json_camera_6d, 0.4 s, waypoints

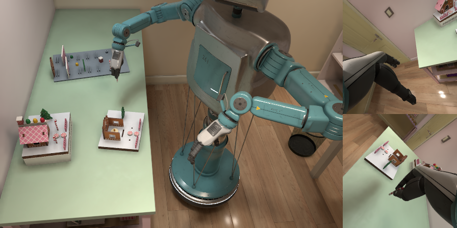R -275 -196 1535, -15 61 78, -21 75 -62, 0, tips 15 40 124, 16 56 125, 6 45 63. L 114 129 1049, -6 68 73, 81 -40 43, 96, tips 15 12 123, 21 -106 124, 4 -106 125. Base. Camera 1162, 6 -68 -73
{"right": {"position": [-0.275, -0.196, 1.535], "rotation": [0.966, 0.256, -0.020, -0.212, 0.752, -0.624], "gripper": 0.000, "thumb": [0.015, 0.040, 0.124], "index": [0.016, 0.056, 0.125], "middle": [0.006, 0.045, 0.063]}, "left": {"position": [0.114, 0.129, 1.049], "rotation": [-0.588, -0.615, 0.525, 0.807, -0.401, 0.434], "gripper": 0.096, "thumb": [0.015, 0.012, 0.123], "index": [0.021, -0.106, 0.124], "middle": [0.004, -0.106, 0.125]}, "base": [0.000, 0.000, 0.000]}

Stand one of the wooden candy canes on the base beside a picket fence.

{"right": {"position": [-0.240, -0.114, 1.458], "rotation": [0.952, -0.068, 0.298, 0.235, 0.787, -0.570], "gripper": 0.000, "thumb": [0.017, 0.050, 0.120], "index": [0.018, 0.045, 0.121], "middle": [0.006, 0.044, 0.063]}, "left": {"position": [0.114, 0.129, 1.049], "rotation": [-0.588, -0.615, 0.525, 0.807, -0.401, 0.434], "gripper": 0.096, "thumb": [0.015, 0.012, 0.123], "index": [0.021, -0.106, 0.124], "middle": [0.004, -0.106, 0.125]}, "base": [0.000, 0.000, 0.000]}
